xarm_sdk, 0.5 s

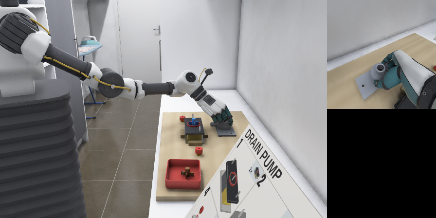R 718 -281 946, 49 10 -87, 20 -98 0, 34, tips 15 13 125, 15 81 125, 6 44 68, -10 40 60, -21 40 54. Base. Camera 80 -1206 1390, 35 87 -33, 92 -38 -3
arm.set_servo_cartesian([718.0, -280.7, 946.5, 180.0, -30.0, 11.7])
arm.set_gripper_position(305)
arm.move_thumb(14.8, 13.0, 124.5)
arm.move_index(14.6, 81.0, 125.4)
arm.move_middle(6.5, 44.0, 67.8)
arm.move_ring(-9.6, 39.7, 60.2)
arm.move_little(-20.8, 39.7, 54.4)
base.move(0.0, 0.0, 0.0)

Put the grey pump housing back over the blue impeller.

arm.set_servo_cartesian([708.7, -281.6, 970.4, 180.0, -30.0, 11.7])
arm.set_gripper_position(173)
arm.move_thumb(16.0, 30.7, 122.4)
arm.move_index(16.1, 63.2, 123.3)
arm.move_middle(6.5, 44.0, 63.8)
arm.move_ring(-9.6, 40.6, 57.2)
arm.move_little(-21.1, 40.7, 51.7)
base.move(0.0, -0.1, 0.0)
